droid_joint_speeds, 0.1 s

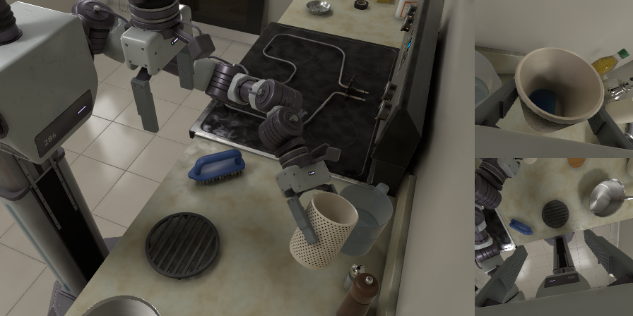R joints 157 0 -127 80 -77 71 155, 444 -41 457, 0 0 -100, 0 -100 0, 104. L joints 59 22 -41 83 -47 -27 87, 735 7 194, 68 -59 -43, -49 -80 34, 93. Torso joints 790. Camera 736 -448 853, -27 63 -73, 92 40 0

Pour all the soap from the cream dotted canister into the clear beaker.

[0.00, 0.00, 0.01, 0.00, 0.00, 0.00, 0.01, 0.00, 0.02, 0.01, 0.10, -0.09, -0.09, 0.16, 0.13, 0.23, 0.001]
